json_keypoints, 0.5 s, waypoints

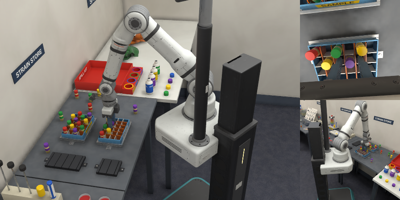R 389 284 61, 0 0 -100, 59 -81 0, 37. Base. Camera -846 1051 1190, 63 -52 -57, -66 -75 -4
{"arm": {"points": [388.6, 283.3, 180.6, 372.1, 306.7, 60.6, 405.3, 260.7, 60.5]}, "base": [0.0, 0.0, 0.000]}

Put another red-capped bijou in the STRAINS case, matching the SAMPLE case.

{"arm": {"points": [399.1, 281.9, 224.2, 382.5, 305.5, 104.3, 415.7, 259.5, 104.1]}}
